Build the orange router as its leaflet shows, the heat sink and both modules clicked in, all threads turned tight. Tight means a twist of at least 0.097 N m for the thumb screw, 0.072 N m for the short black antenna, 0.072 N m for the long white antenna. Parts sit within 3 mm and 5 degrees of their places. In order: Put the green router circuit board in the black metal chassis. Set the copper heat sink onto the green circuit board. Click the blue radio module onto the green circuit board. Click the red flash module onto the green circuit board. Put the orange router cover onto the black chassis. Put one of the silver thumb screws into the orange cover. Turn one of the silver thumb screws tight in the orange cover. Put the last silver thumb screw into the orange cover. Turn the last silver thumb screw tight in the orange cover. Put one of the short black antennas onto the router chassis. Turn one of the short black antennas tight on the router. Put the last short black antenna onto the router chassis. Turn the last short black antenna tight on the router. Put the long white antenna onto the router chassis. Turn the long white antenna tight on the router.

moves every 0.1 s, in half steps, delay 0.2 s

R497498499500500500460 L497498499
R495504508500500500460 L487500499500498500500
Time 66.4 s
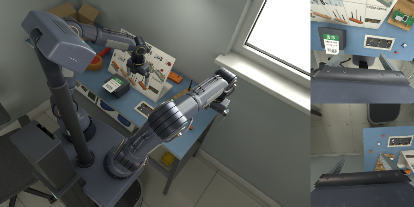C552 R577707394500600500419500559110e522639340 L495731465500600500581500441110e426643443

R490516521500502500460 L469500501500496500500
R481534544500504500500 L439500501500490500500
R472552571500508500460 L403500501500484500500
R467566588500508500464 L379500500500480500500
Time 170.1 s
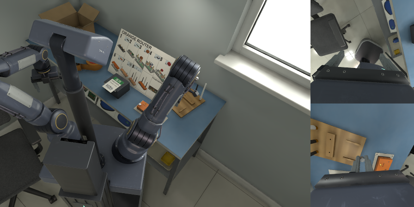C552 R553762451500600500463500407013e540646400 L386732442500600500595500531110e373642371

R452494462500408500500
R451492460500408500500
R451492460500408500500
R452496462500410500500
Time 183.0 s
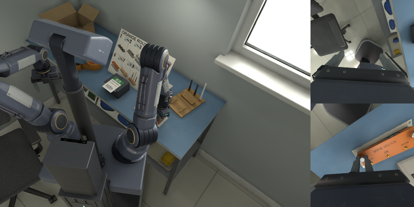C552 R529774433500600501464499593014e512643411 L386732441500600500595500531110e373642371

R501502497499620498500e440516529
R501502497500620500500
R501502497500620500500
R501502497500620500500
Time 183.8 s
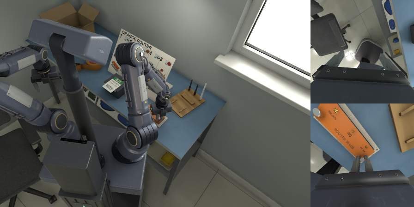C552 R529774433500600500598500517014e489650421 L386732441500600500595500531110e373641371

R501502497500618500500
R501502497500608500510e450544523
R501502497500568500507
R501502497500526500500
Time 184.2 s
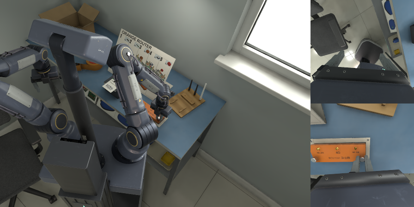C552 R529774433500600500576500435014e477658426 L386732442500600500595500531110e373641371

hold
hold
hold
hold
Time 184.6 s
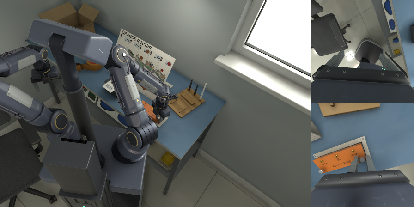C552 R529775433500600501561501421021e473662428 L386732442500600500595500531110e373641371

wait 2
R501498497500452500500
R501498497500402500500
R502500499500382500500
R500500500500382500500
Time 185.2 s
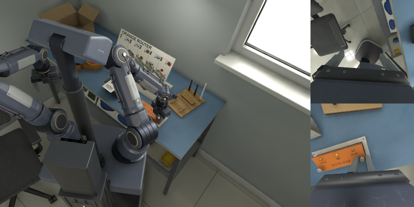C552 R529775433500600500571500430021e475660427 L386733442500600500595500531110e373641371

R500498500500384500500
R501498497500380500500
R501498497500382500500
R501498497500382500500
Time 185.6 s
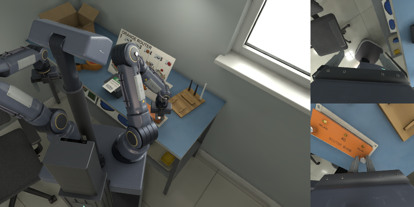C552 R529775433500600500599500511021e486652422 L386733442500600500595500531110e373641371

R502500499500382500500
R502500499500382500500
R499498498500382500500
R499498498500382500500
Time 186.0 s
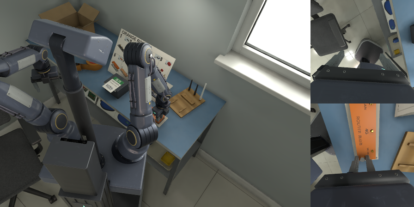C552 R529775433500600500555500584021e498646417 L386732442500600500595500531110e373641371

R501498497500382500500
R502498499500382500500
R501500497500382500500
R501500497500382500500
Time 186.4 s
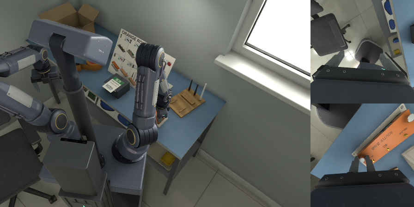C552 R529774433500600500469500595021e509643412 L386732442500600500595500531110e373641371

R499498498500382500500
R499498498500382500500e528500489
R501498497500382500500
R501500497500384500500
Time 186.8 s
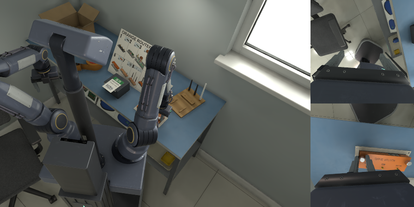C552 R529774433500600500407500537021e518642408 L386732442500600500595500531110e373641371

R502500499500380500500
R500498500500382500500
R499498498500384500500
R499498498500384500500
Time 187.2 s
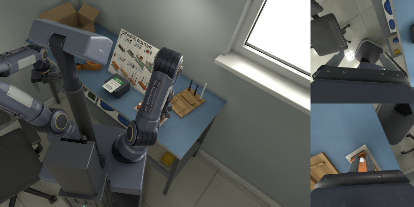C552 R529774433500600500413500450021e526642405 L386732441500600500595500531110e373641371

R501498497500380500500
R500498500502382499500
R500500500502380499500
R499500498500380500500
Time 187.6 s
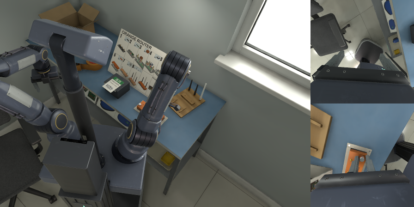C552 R529774433500600500482500402021e533643402 L386732441500600500595500531110e373641371

R501498497500384500500
R501498497500392500489
R499500498500430500500
R500500500
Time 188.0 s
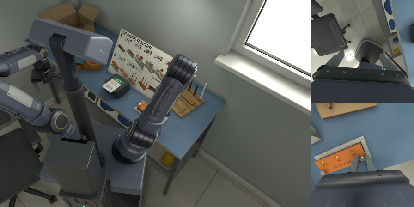C552 R529774433500600500565500424021e538645400 L386732442500600500595500531110e373641371

R500498500500496500500
hold
hold
R501498497500508500496
